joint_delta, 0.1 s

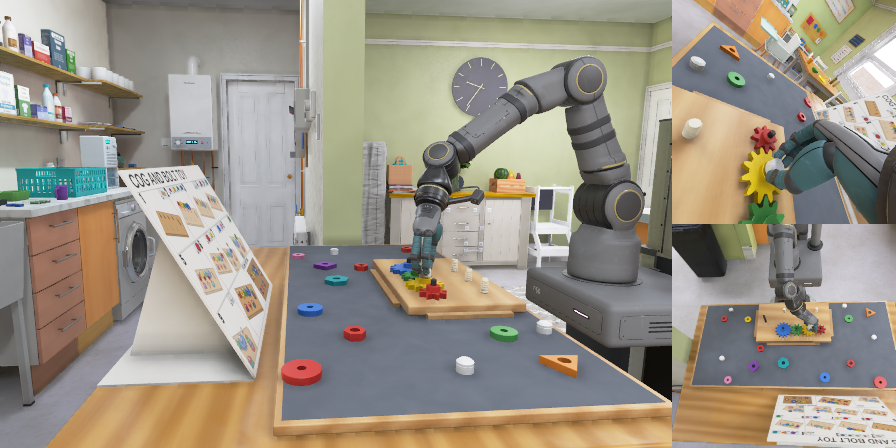R joints -6 15 -4 112 50 40 -88, 480 109 72, 1 0 -100, 58 82 0, 14, tips 13 26 104, 18 52 105, 3 52 105. Torso joints 533. Base. Camera 721 882 265, -10 -98 -14, -100 10 1

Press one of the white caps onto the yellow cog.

R503508503502508494489486t502522492i499487495m500492496 B500500500
